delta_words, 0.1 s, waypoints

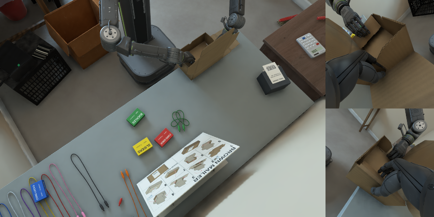R 135 1106 659, 5 100 -4, 79 -2 61, 42, tips 13 16 105, 18 73 107, 3 68 105, -11 69 102, -23 72 92. L 320 1145 770, 3 100 -4, 77 0 64, 0, tips 15 -35 103, 17 -45 105, 3 -47 103, -11 -48 101, -24 -46 92. Base. Camera 1939, 1 94 33, 100 -1 0

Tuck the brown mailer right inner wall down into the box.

R right 2 down 14 near 9 tipnear 4 ccw 3 tipright 8 close 23t502524494i499500501m500500500r500503500l500502500 L right 1 down 7 away 1 tipaway 0t501484494i500508497m500501499r500500500l500501500 B500500500
